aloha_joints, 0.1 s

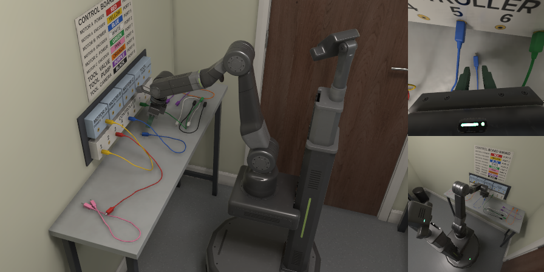R joints -1 24 88 5 49 -13, 576 -40 72, 33 7 -94, 20 -98 0, 25. Torso joints 274. Base. Camera -84 1382 1177, 22 -77 -60, -96 -29 1
[-0.020, 0.413, 1.540, 0.088, 0.849, -0.231, 0.23, 0.274, 0.000, 0.000, 0.000]

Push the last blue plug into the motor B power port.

[-0.025, 0.430, 1.554, 0.085, 0.813, -0.228, 0.23, 0.274, 0.000, 0.000, 0.000]
